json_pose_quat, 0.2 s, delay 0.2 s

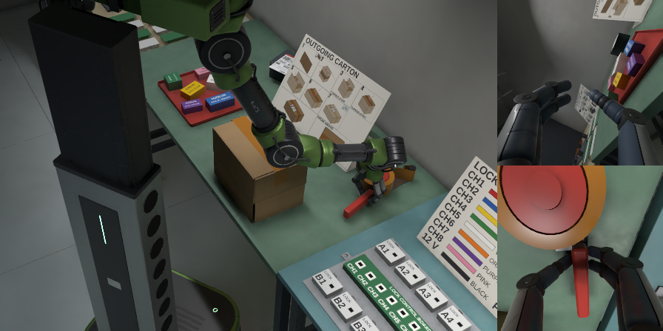R 427 -541 37, 4 -8 -100, -26 -96 7, 19, tips 0 -19 145, 12 18 146, -12 17 147. L 414 301 121, 90 -33 28, 20 -25 -95, 26, tips 0 22 146, 12 -21 147, -12 -21 147. Base. Camera -1008 -856 1513, 64 33 -69, 47 -88 1
{"right": {"position": [0.427, -0.541, 0.037], "rotation": [0.036, 0.990, -0.132, 0.024], "gripper": 0.019, "thumb": [0.000, -0.019, 0.145], "index": [0.012, 0.018, 0.146], "middle": [-0.012, 0.017, 0.147]}, "left": {"position": [0.414, 0.301, 0.121], "rotation": [0.402, -0.385, 0.460, -0.692], "gripper": 0.026, "thumb": [0.000, 0.022, 0.146], "index": [0.012, -0.021, 0.147], "middle": [-0.012, -0.021, 0.147]}, "base": [0.000, 0.000, 0.000]}

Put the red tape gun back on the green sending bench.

{"right": {"position": [0.426, -0.541, 0.036], "rotation": [0.037, 0.990, -0.132, 0.024], "gripper": 0.041, "thumb": [0.000, -0.031, 0.145], "index": [0.012, 0.029, 0.146], "middle": [-0.012, 0.030, 0.147]}, "left": {"position": [0.414, 0.301, 0.122]}}
